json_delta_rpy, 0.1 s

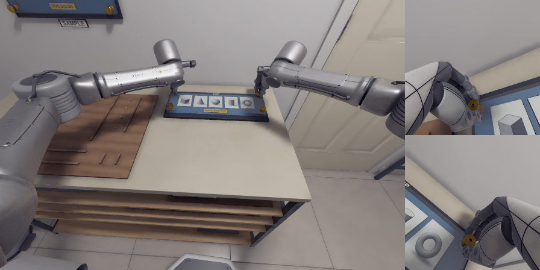R 823 -176 49, -1 1 -100, 99 16 0, 17, tips 16 34 133, 26 68 136, 7 67 134, -11 44 66. L 804 209 49, 0 1 -100, -94 -35 0, 17, tips 16 -35 134, 25 -68 134, 7 -69 134, -11 -44 65. Base. Camera 136 7 508, 66 7 -75, 11 -99 0

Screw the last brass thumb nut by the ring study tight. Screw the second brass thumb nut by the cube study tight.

{"right": {"position": {"x": 0.2, "y": 0.7, "z": -0.1}, "rotation": {"roll": 0.0, "pitch": -0.1, "yaw": -11.1}, "grip": 0.02, "ring": {"ring_x": 0.0, "ring_y": 0.5, "ring_z": -1.8}}, "left": {"position": {"x": 0.2, "y": 0.5, "z": -0.3}, "rotation": {"roll": 0.0, "pitch": 0.0, "yaw": -11.4}, "grip": 0.02, "ring": {"ring_x": 0.0, "ring_y": -0.1, "ring_z": -1.0}}}
